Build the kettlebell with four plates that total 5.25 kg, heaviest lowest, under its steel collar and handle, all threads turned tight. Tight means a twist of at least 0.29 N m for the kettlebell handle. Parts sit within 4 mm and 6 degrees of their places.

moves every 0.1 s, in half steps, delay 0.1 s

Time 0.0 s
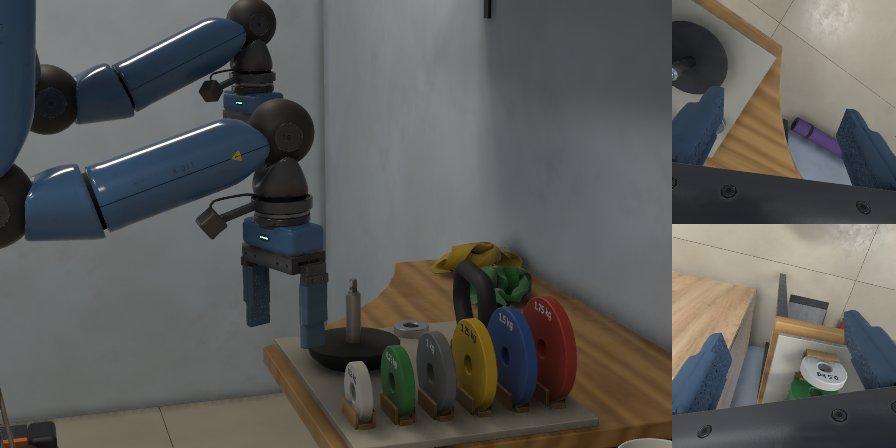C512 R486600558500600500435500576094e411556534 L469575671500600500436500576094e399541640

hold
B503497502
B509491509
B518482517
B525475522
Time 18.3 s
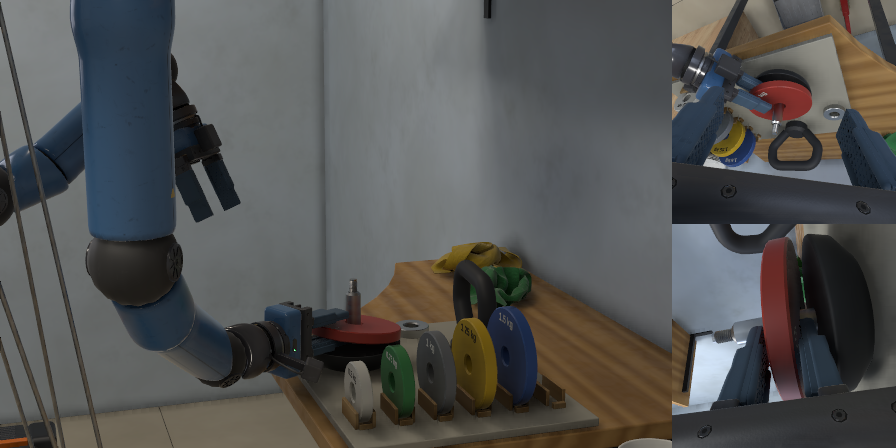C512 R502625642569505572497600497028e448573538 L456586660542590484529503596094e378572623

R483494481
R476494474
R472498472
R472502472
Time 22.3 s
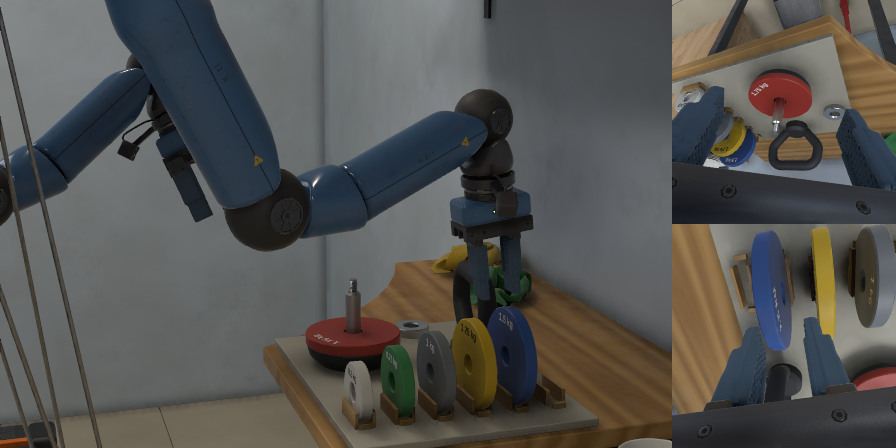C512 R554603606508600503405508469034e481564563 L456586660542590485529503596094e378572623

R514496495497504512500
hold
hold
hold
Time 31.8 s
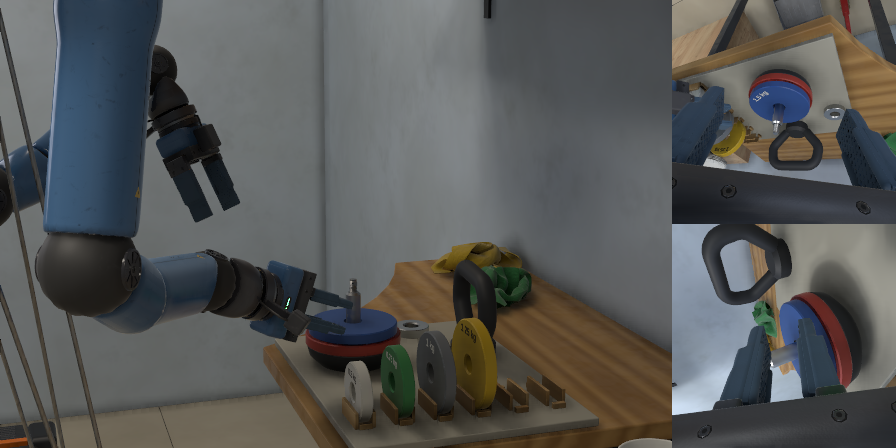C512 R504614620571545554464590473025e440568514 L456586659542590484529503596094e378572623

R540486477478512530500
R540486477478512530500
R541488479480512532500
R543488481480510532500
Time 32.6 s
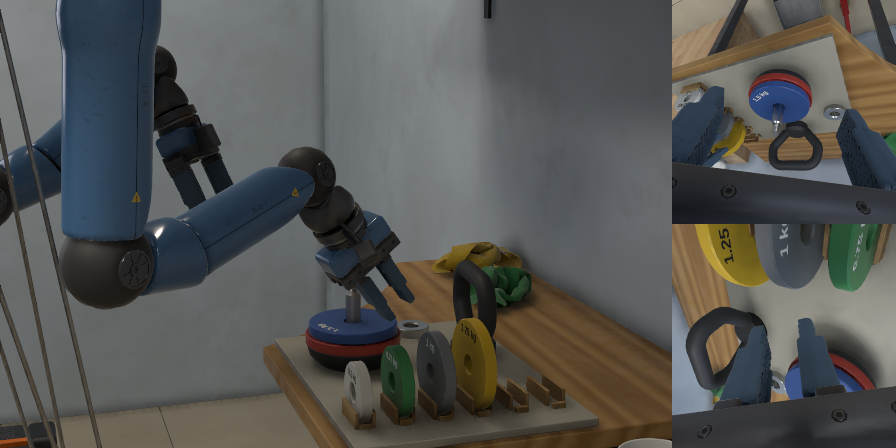C512 R522609611548584526426555461025e441572533 L456586659542590485529503596094e378572623

R547490479484512533500
R545490479484512533500
R547490479484512533500
R547492479486512533500
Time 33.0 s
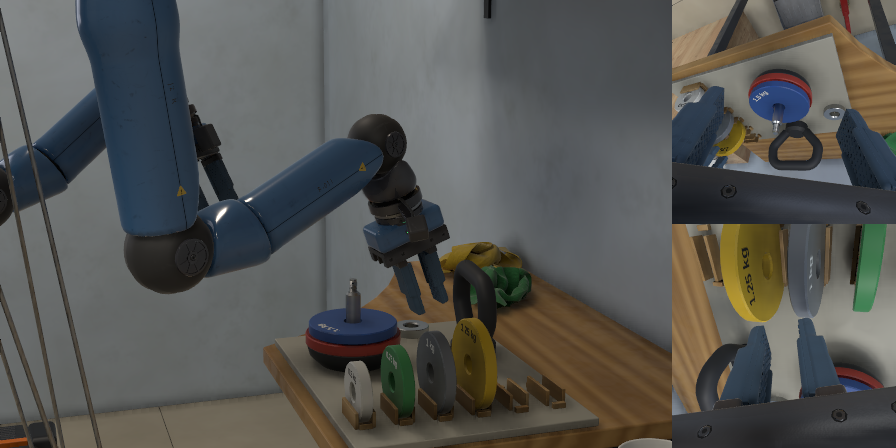C512 R534606606524597510411526464025e460571551 L456586659542590485529503596094e378572623

R547492479488512531500
R543492481488512529500
R533494486492508523500
R521496488495506514500
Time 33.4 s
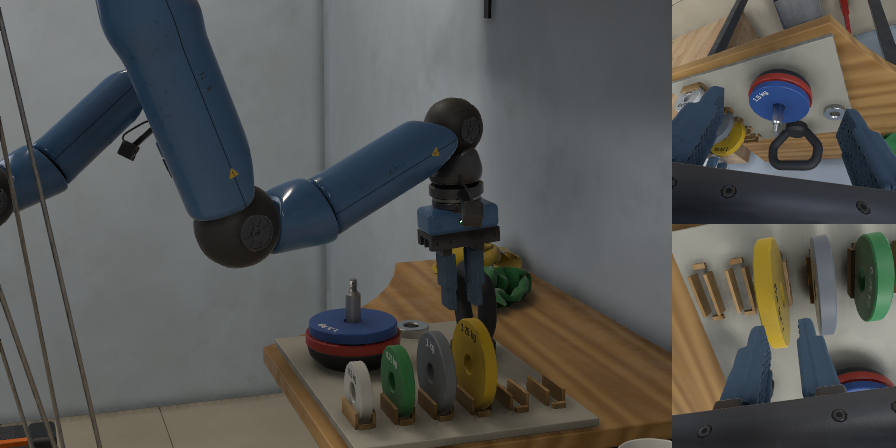C512 R542605602504600501405505470025e473568558 L456586659542590485529503596094e378572623

hold
hold
R498498500500500500500
hold
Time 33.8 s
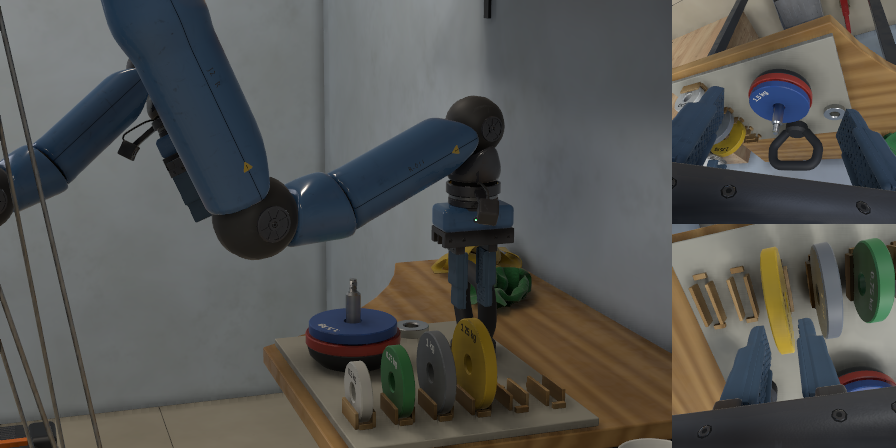C512 R544605601500600500404500471025e478566560 L456586659542590485529503596094e378572623

R502502500500500500509
R504514500
R506528502
R504550502
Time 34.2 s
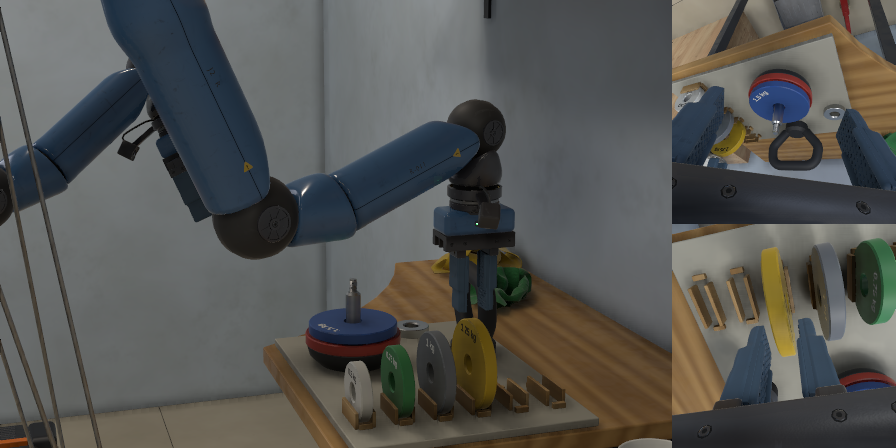C512 R545607601500600500404500471025e478566560 L456586659542590485529503596094e378572623

R502562500
R502550498
R500532500
R500514500
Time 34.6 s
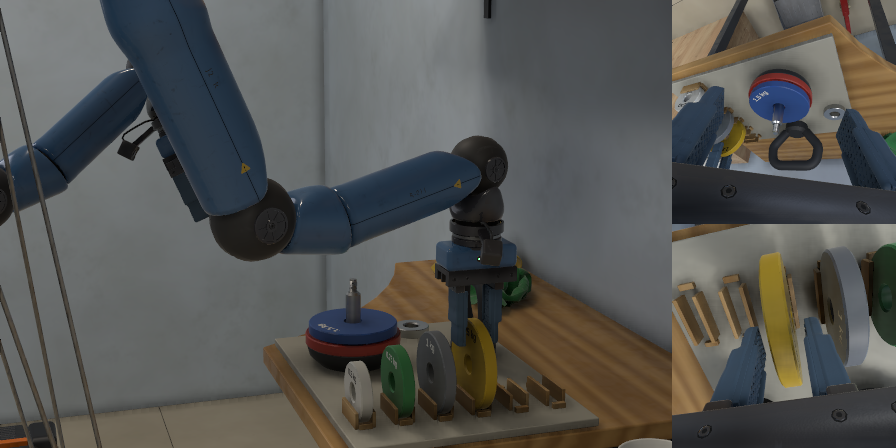C512 R545619601500600500404500471034e477566560 L456586659542590485529503596094e378572623

hold
R500498500
hold
R500500500500498500466
hold
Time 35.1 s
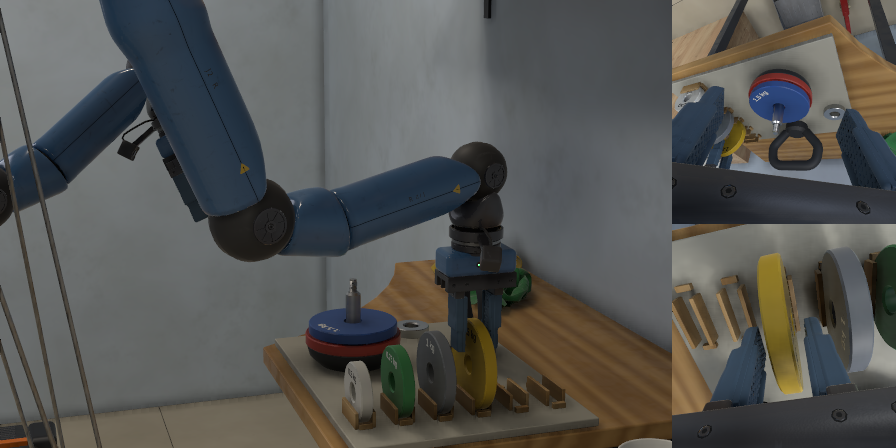C512 R545619601500600500404500471034e477566560 L456586659542590485529503596094e378572623

hold
hold
hold
hold
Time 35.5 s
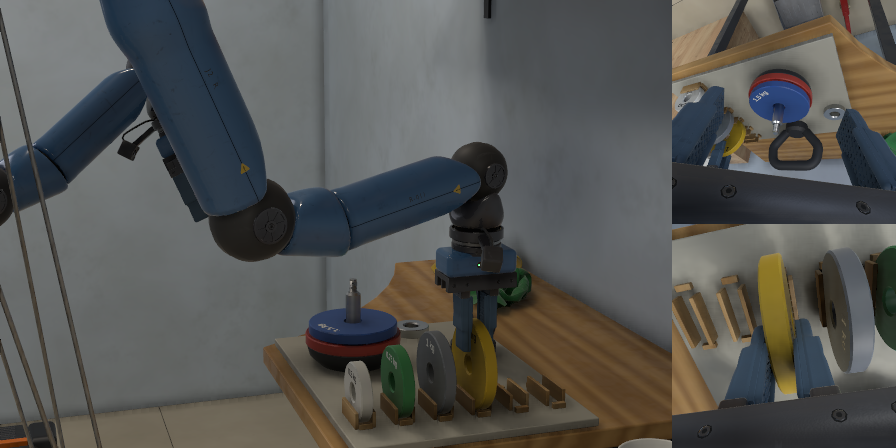C512 R545619601500600500404500471020e477566560 L456586659542590485529503596094e378572623

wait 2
R500486500
R498474500
R500452504502500496500
R496442506503498490500
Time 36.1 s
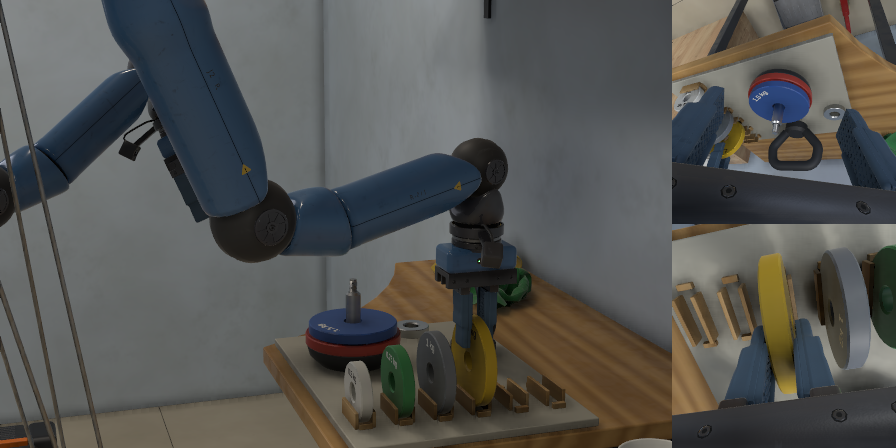C512 R545616601500600500404500471020e477566559 L456586660541590484529503596094e378572623

R491444509507494479500
R487458513510490471500
R485474517512490469500
R485482519512490467500
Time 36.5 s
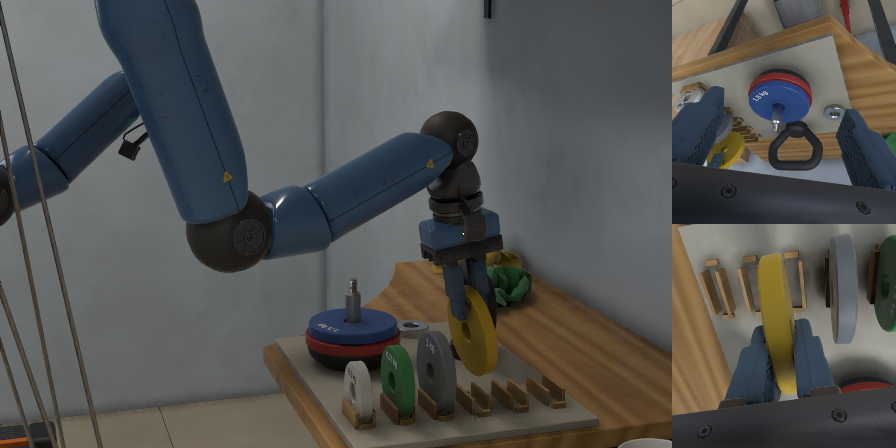C512 R544608603517598506408518466020e471569557 L456586660542590484529503596094e378572623

R484484521514488467500
R482482521516488467500
R480482522516490467500
R478480524515490465500
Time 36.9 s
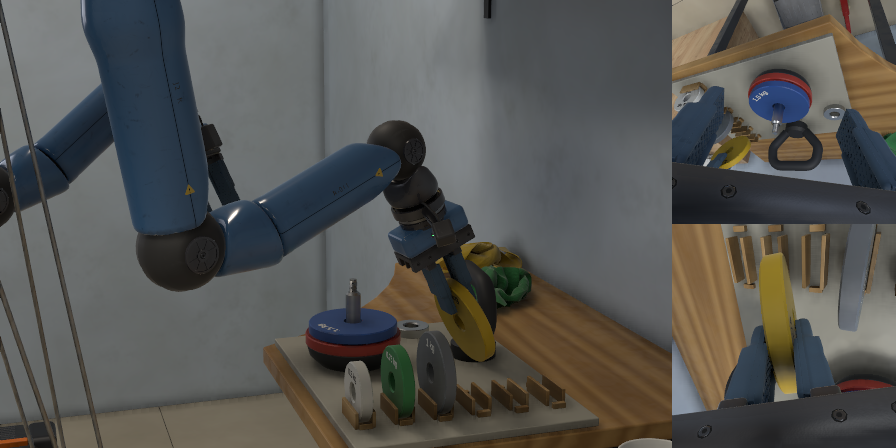C512 R541607608539590519418544462021e458572550 L456586660541590484529503596094e378572623

R476480524517488465500
R476480524520488466500
R472480524518488469500
R470478528520488466500
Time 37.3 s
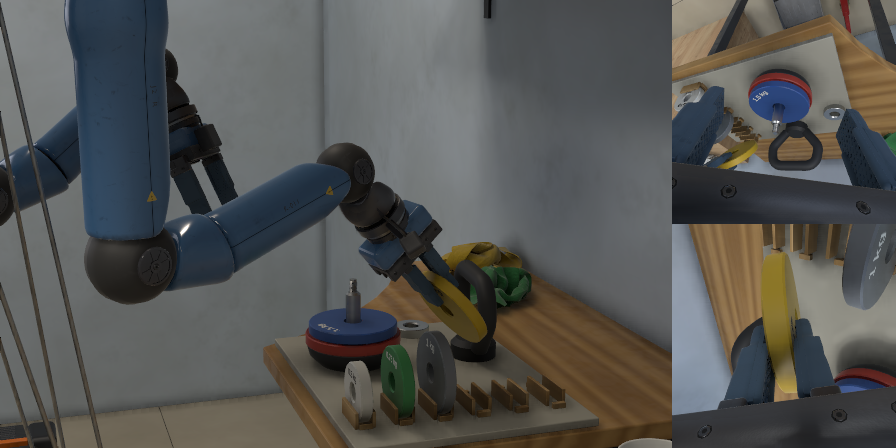C512 R536604614558574534436567463021e446573540 L456586660542590484529503596094e378572623

R468480530522490466500
R466482529522490468500
R462480531522488468500
R458480533522488468500
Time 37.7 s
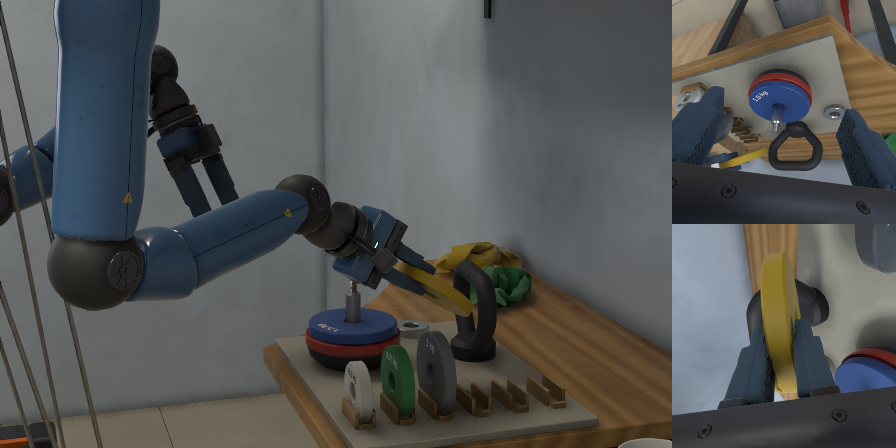C512 R528601622571549550460587471021e438571528 L456586660542590484529503596094e378572623

R456484535522488470500
R456488533520490474500
R456490533520490476500
R456490533518490477500
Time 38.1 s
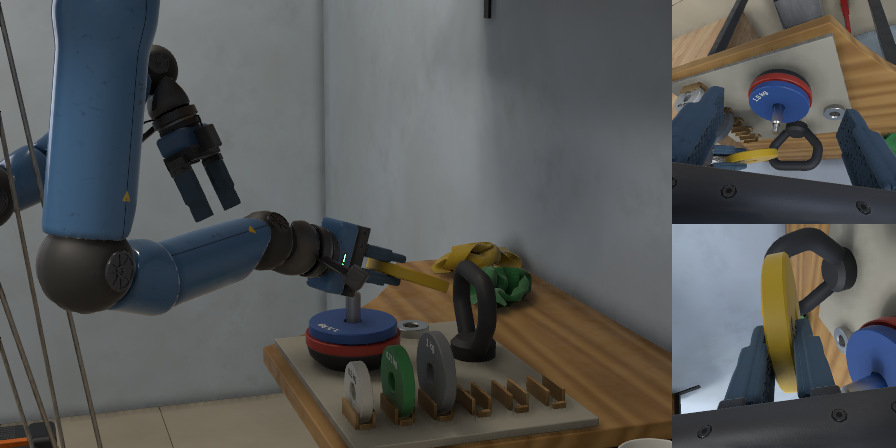C512 R520600628574530560477595481021e438570524 L456586660542590484529503596094e378572623

R456494531518492479500
R452496534520492478500
R447498538520492478500
R449498538518492479500
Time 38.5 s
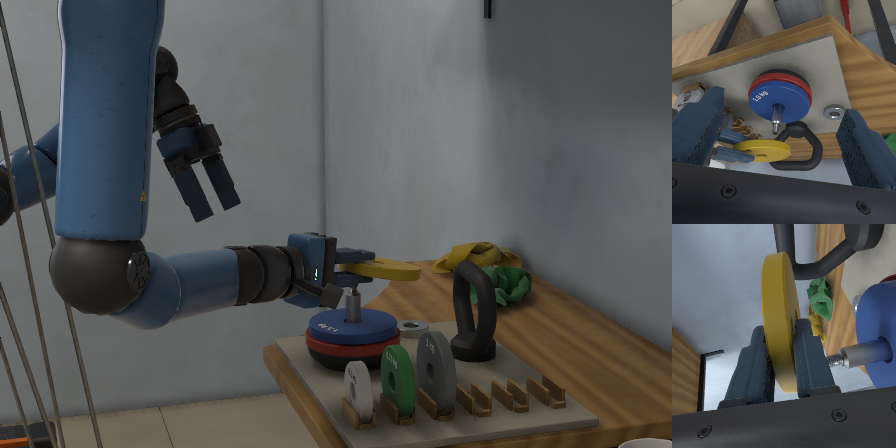C512 R508601637572508569494600495021e443571524 L456586660542590484529503596094e378572623

R458500531517492483500
R471498520511496489500
R486494507506500494500
R498490500
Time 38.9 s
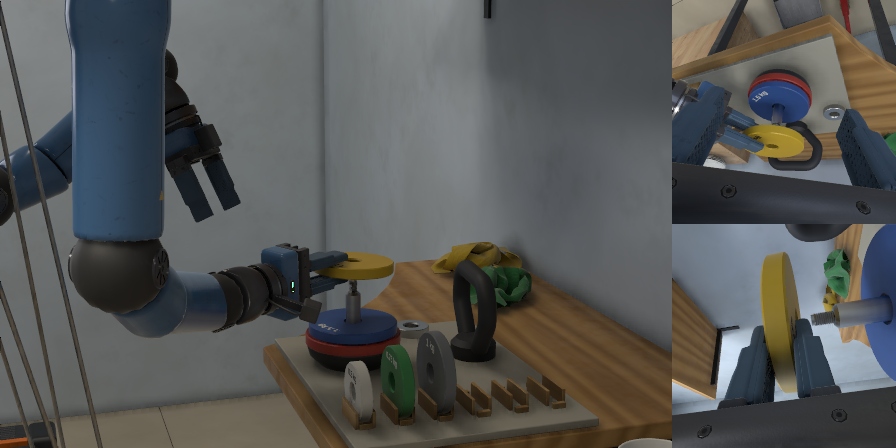C512 R501602642570498571501600501021e445571528 L456586660542590484529503596094e378572623

R500490498504500496500
R500490498
hold
R498494498
R498502498
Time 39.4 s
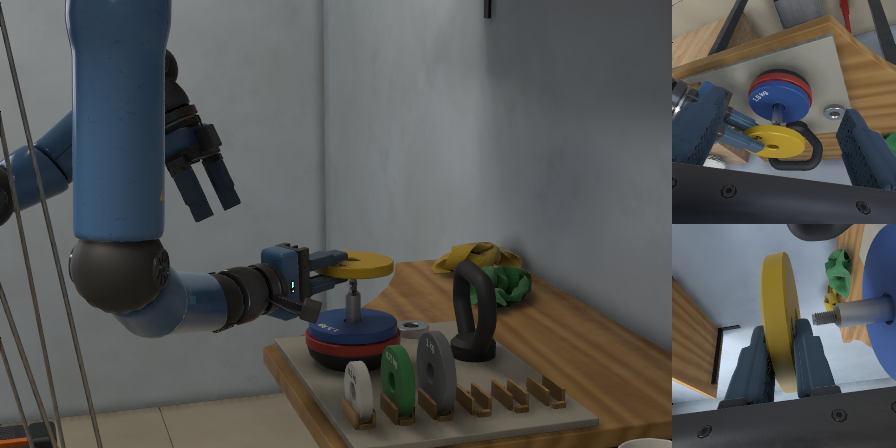C512 R502602642570498572502600501021e446572528 L456586660542590484529503596094e378572623

R498512500504500496500
R498520500
R498524500504500496500
R498528498
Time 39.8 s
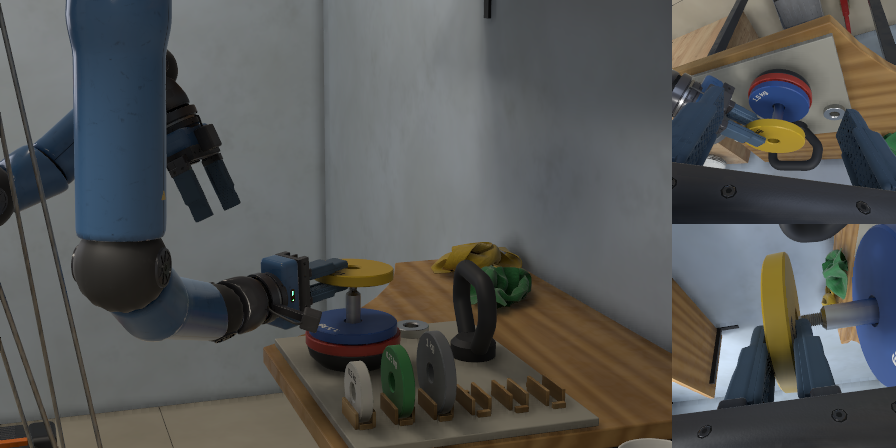C512 R501606642570497571502600502021e446572530 L456586660542590484529503596094e378572623

R498528498502500500500
R498526498496500504500
R498522500492500507500
R498512498496500504500
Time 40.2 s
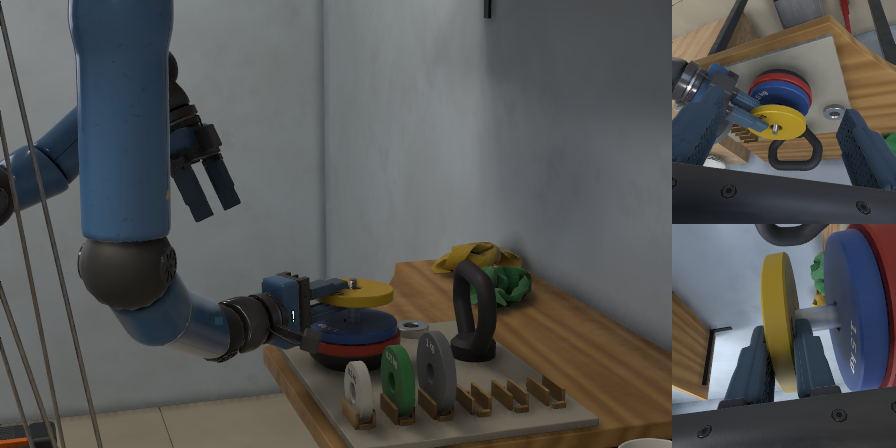C512 R501614642570500572500600500021e447572533 L456586660542590484529503596094e378572623

R498504498500500500500
hold
hold
R496494498502500498510
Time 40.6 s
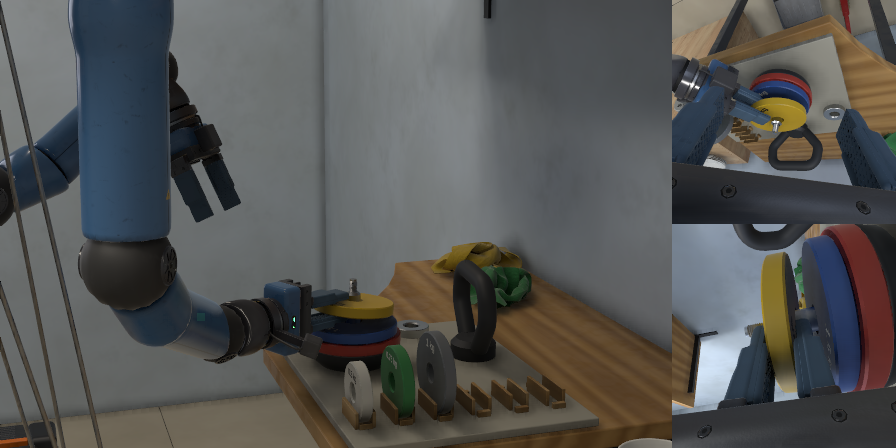C512 R502617642570505571496600496021e447572533 L456586660542590484529503596094e378572623

R496496498504500498504
hold
hold
R498492498
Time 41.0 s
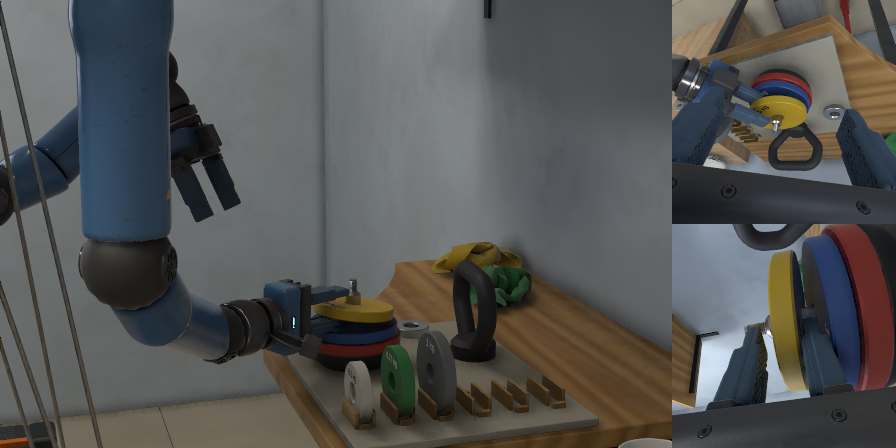C512 R501618642570505571496600496027e447572534 L456586660542590484529503596094e378572623

R498490498502500498500
hold
hold
R494490494
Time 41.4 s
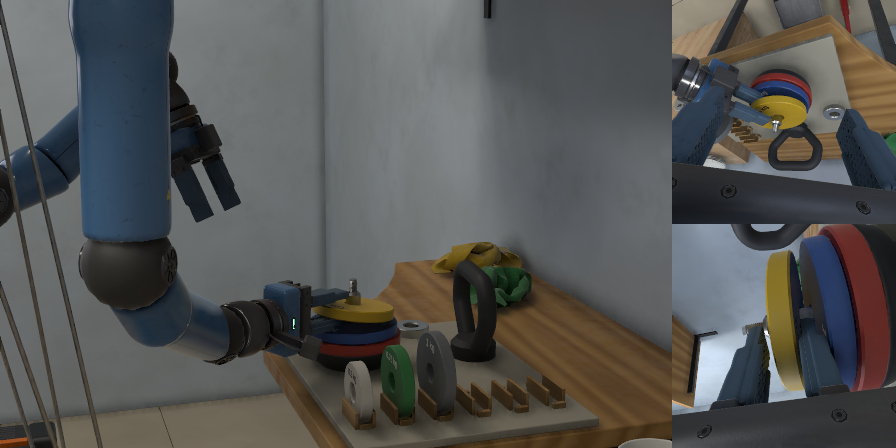C512 R501618642570505571496600496028e447572533 L456586660542590484529503596094e378572623

R491492491
R483492485502500498507
R476494478
R472496472
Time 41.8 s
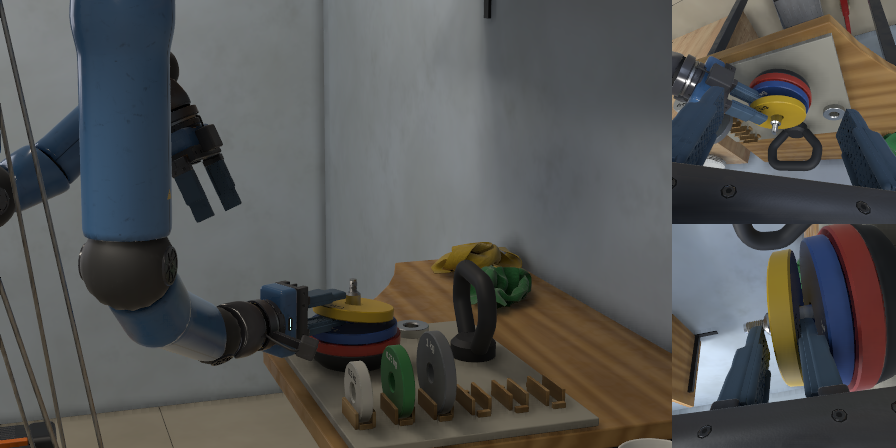C512 R500617640570505571497600496027e447572531 L456586660541590484529503596094e378572623

R470500470
R472502468500500500500
R475502466496502502500
R488498467491504509500
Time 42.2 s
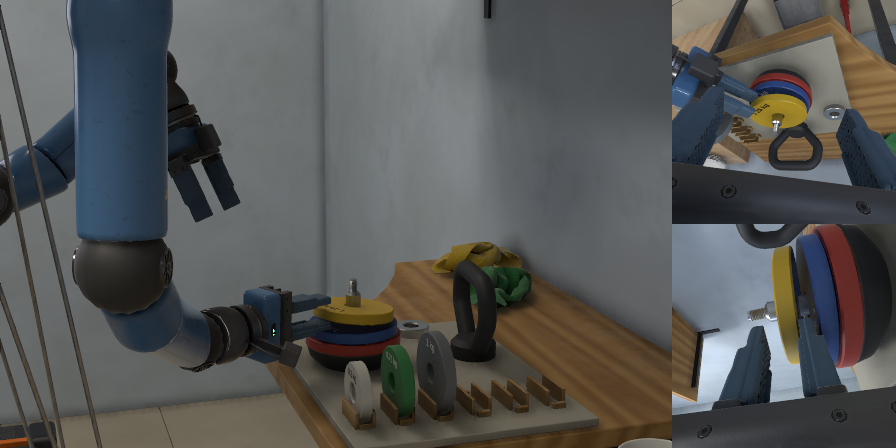C512 R495617635570505571496600496025e447571527 L456586660542590484529503596094e378572623

R502500468485506515500
R514498469482510521500
R522496468478512526500
R526490466476510528500
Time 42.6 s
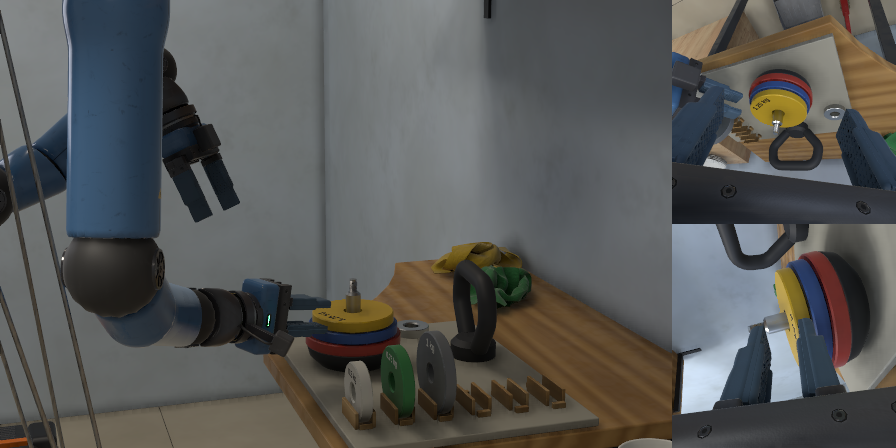C512 R496617628573523565483597485025e446570519 L456586659542590484529503596094e378572623

R525488462476510528500
R525486462478512528500
R527486460478512528500
R529486458478510530500
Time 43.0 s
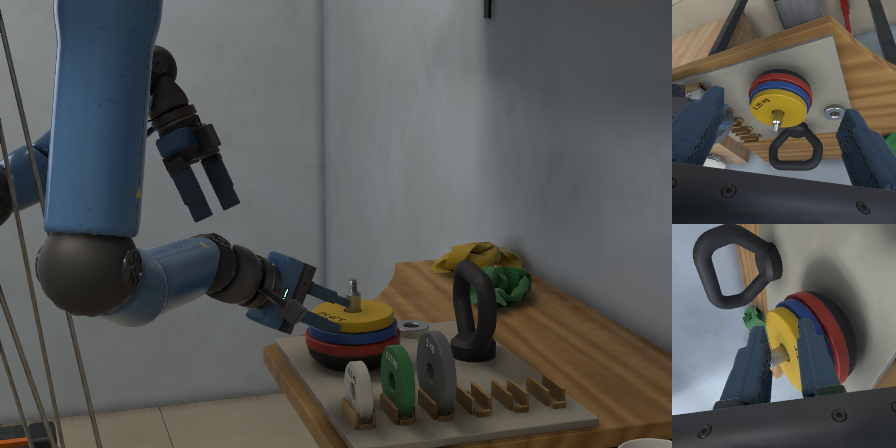C512 R503613618569552551458586470025e440568513 L456586659542590485529503596094e378572623

R529488458478510530500
R529490460478512530500
R527490462480512530500
R523492464482510531500
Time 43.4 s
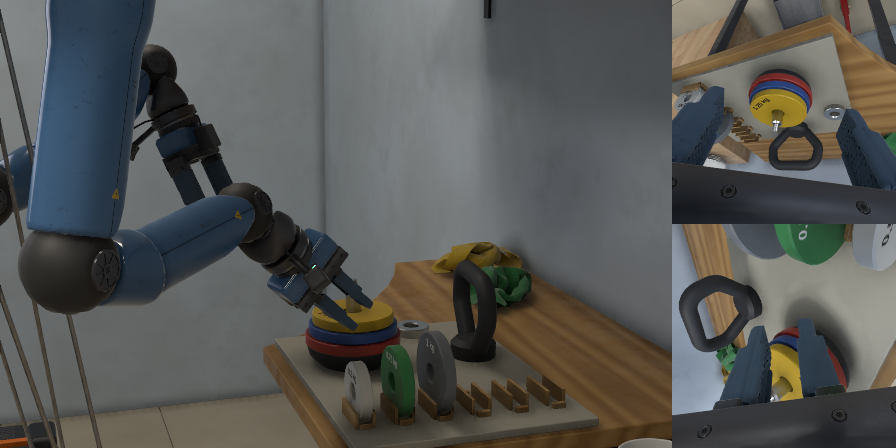C512 R508611610560571537440570463025e436568517 L456586659542590485529503596094e378572623

R522496466482510531500
R522498468482512531500
R520498468482514531500
R518500471484514531500
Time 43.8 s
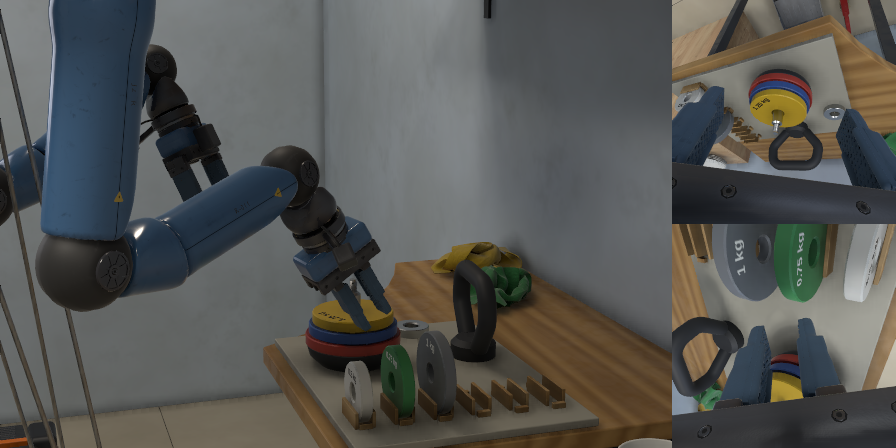C512 R514610602540589520420545461025e439571531 L456586659542590485529503596094e378572623

R516502473484512533500
R514502475484512533500
R512502477486512533500
R511504479488512531500
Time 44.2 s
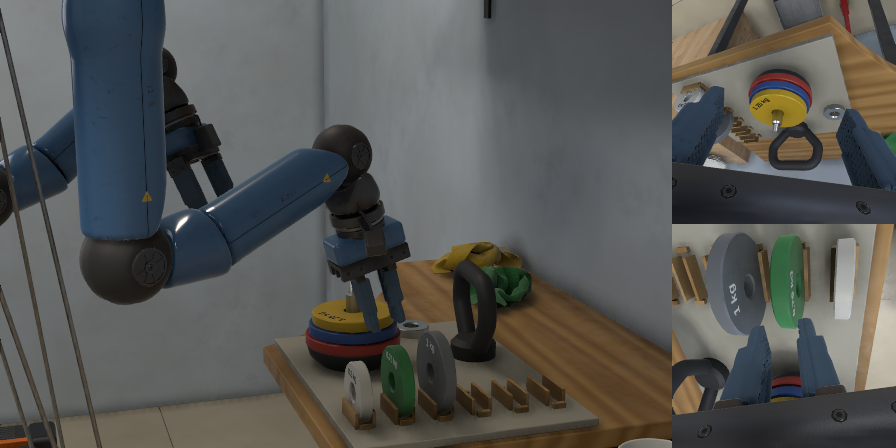C512 R517611596518598507408519465025e448573542 L456586659542590485529503596094e378572623

R511502481488512529500
R507500485492508523500
R503500492495506514500
R502500496
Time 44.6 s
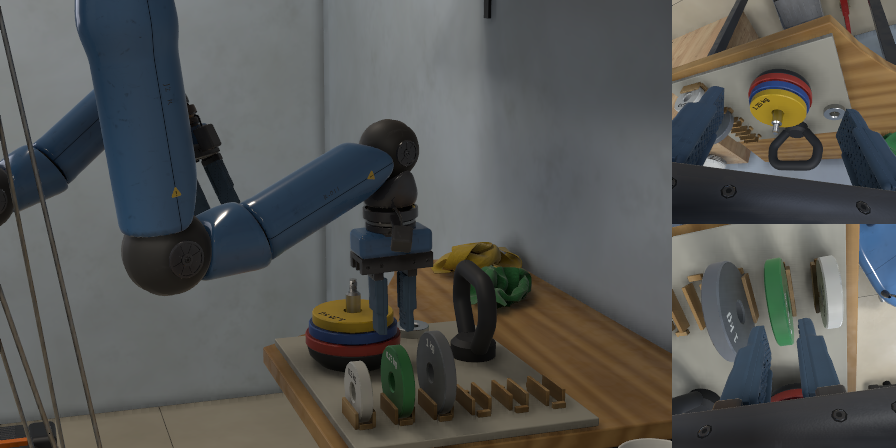C512 R519611593501600501405502470025e455572547 L456586660542590485529503596094e378572623

hold
hold
R502512500500500500509
R504526498
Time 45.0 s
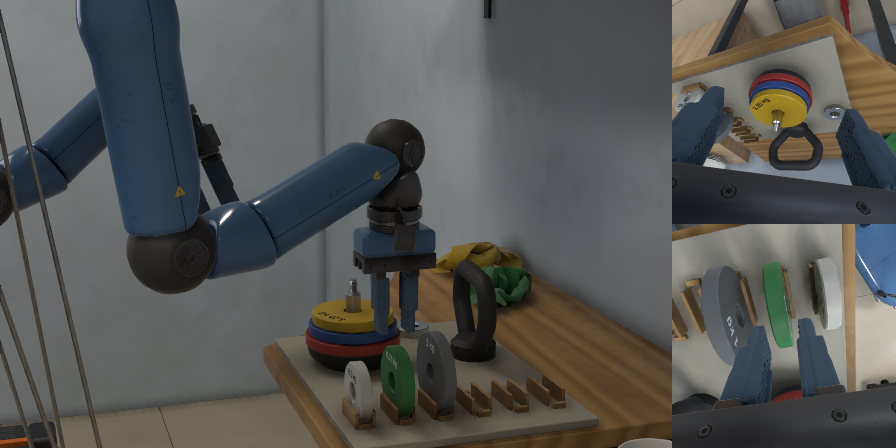C512 R519611593500600500404500471025e456572548 L456586659542590485529503596094e378572623

R504540498
R502550500
R502542500
R500524500
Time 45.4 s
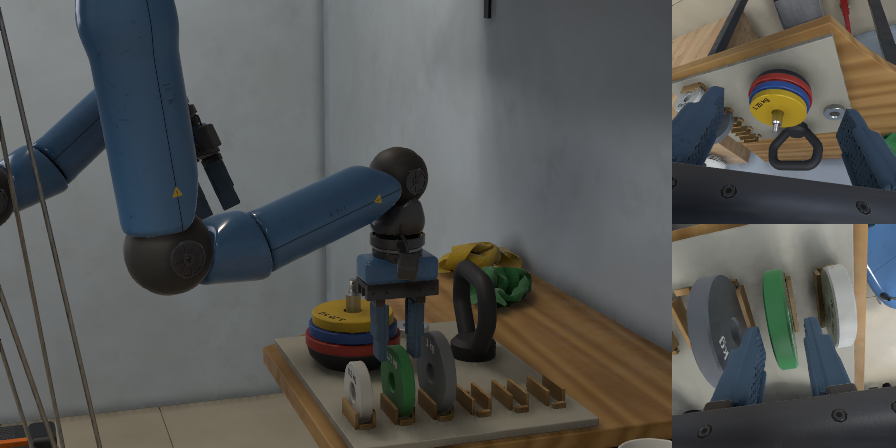C512 R520621593500600500404500471034e455572547 L456586659542590485529503596094e378572623

R500510500
hold
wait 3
R500500500500500500466
hold
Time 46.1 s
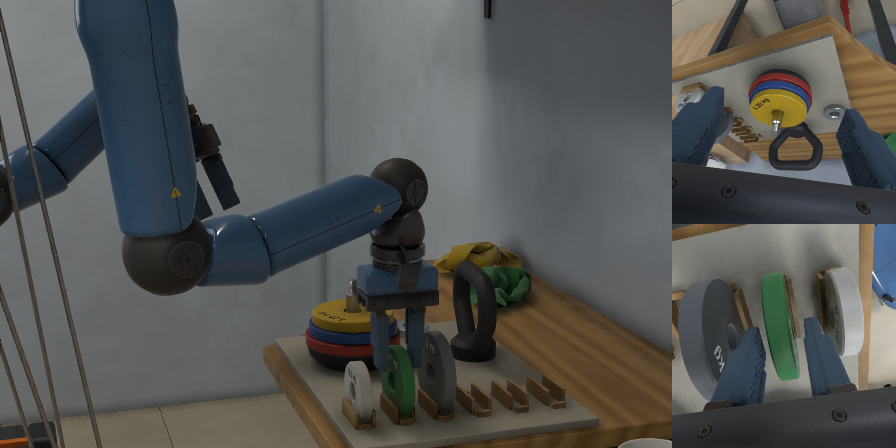C512 R520623593500600500404500471034e455572547 L456586659542590485529503596094e378572623

hold
hold
hold
hold
hold
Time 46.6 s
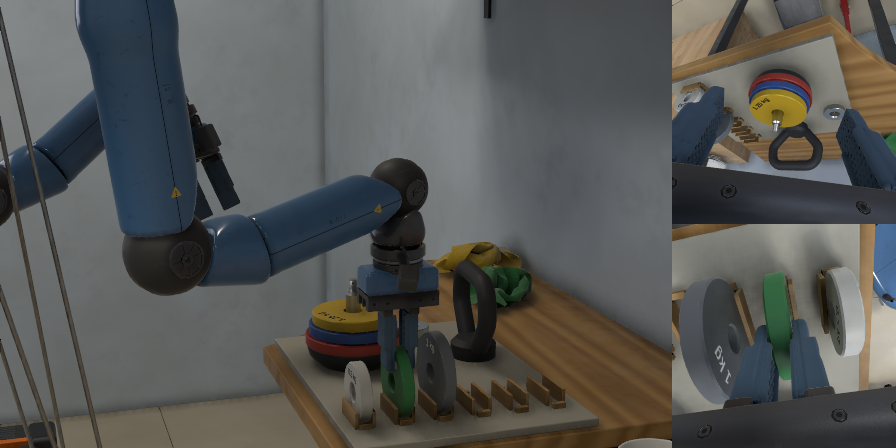C512 R520623593500600500404500471016e455572547 L456586659542590485529503596094e378572623

hold
R498488500
R498474500
R496454506502498498500
R493442513503496492500
R484442523505494484500
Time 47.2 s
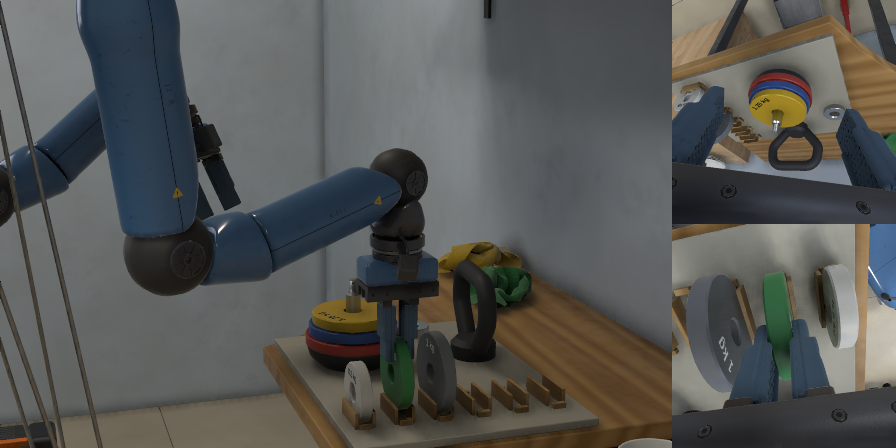C512 R520617594501600501405502470016e455572547 L456586660542590484529503596094e378572623

R479444536508492475500
R477452542510490471500
R477460544512488469500
R479466542514488469500
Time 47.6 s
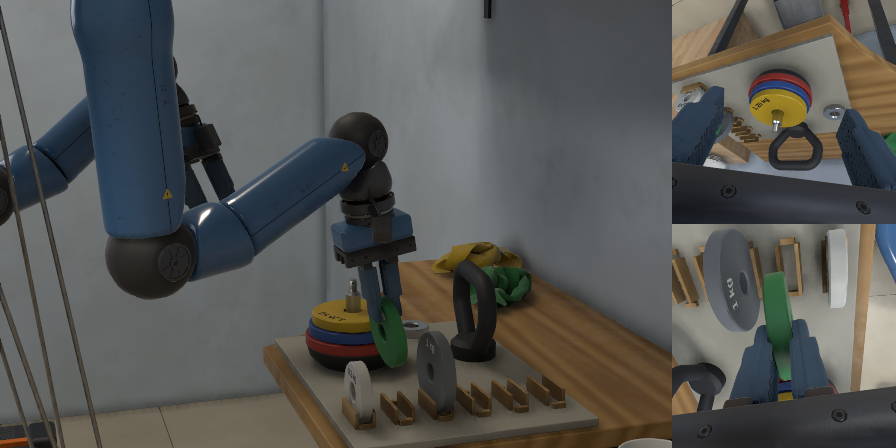C512 R515606602520598508409522465016e448573542 L456586660542590484529503596094e378572623

R483470541514488469500
R485472539516488469500
R487472537516488469500
R487476535516488469500
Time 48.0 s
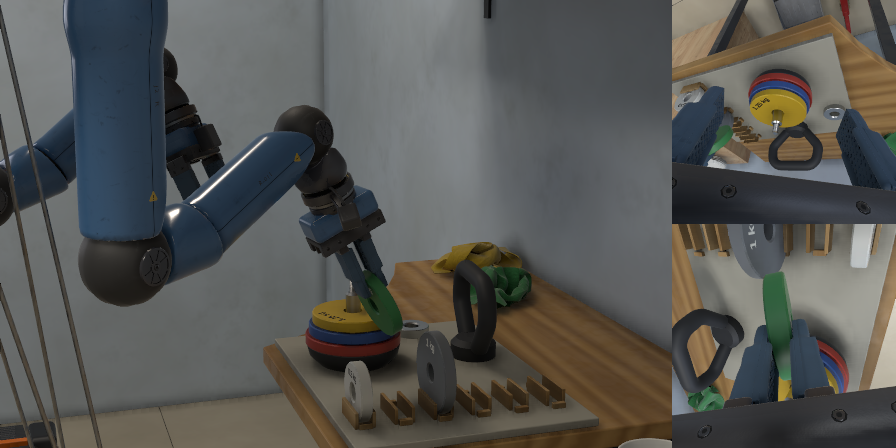C512 R511601611542588521421547460016e444572534 L456586660542590484529503596094e378572623

R489478535518488469500
R491482535518490469500
R491484535518490469500
R490486533520490470500
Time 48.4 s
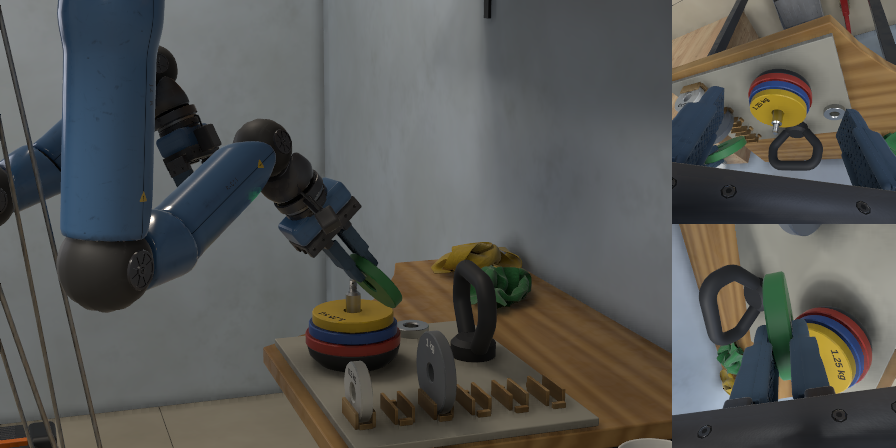C512 R510597618557575534436566461016e442571528 L456586660542590484529503596094e378572623

R490490533520490470500
R492492533520490470500
R490496531522488470500
R490500533522488470500
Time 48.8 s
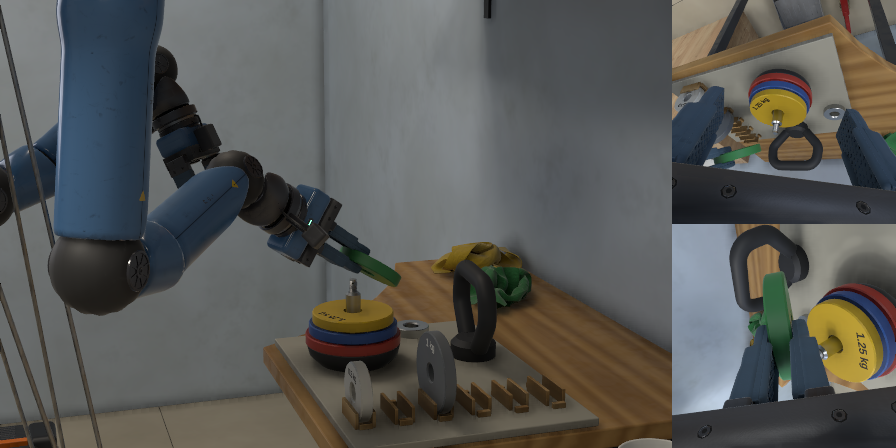C512 R508596626568554549456584468016e442570522 L456586660542590484529503596094e378572623

R488504533522490472500
R489508535522490472500
R487512535524488472500
R485518535522488474500
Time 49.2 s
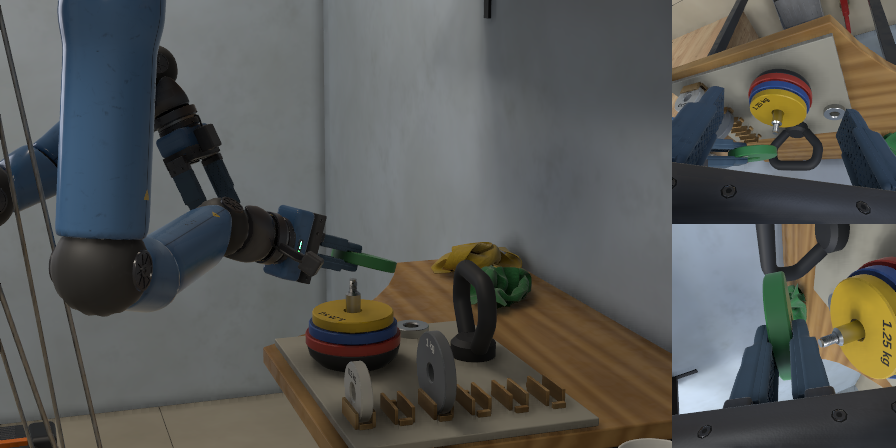C512 R506597634573530562477595481016e443570521 L456586659542590485529503596094e378572623

R484520533520490476500
R486514527517492483500
R489508517511494489500
R496500506
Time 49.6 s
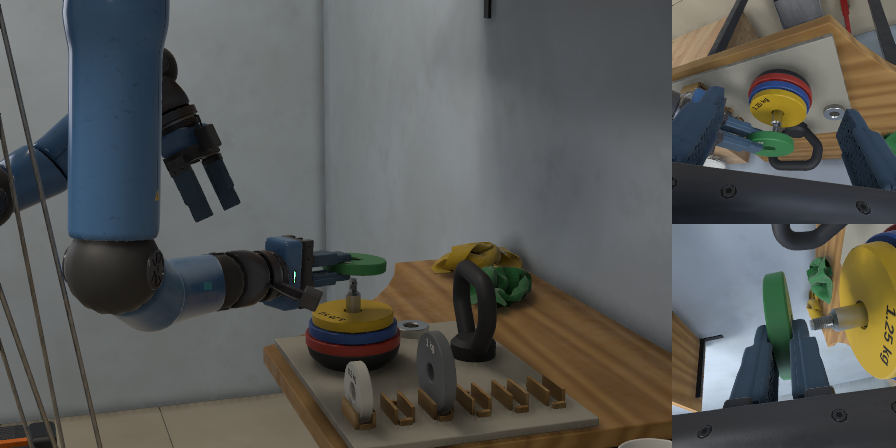C512 R502602641570508571494600494016e445571526 L456586660542590484529503596094e378572623

hold
hold
R496500500
R492508501
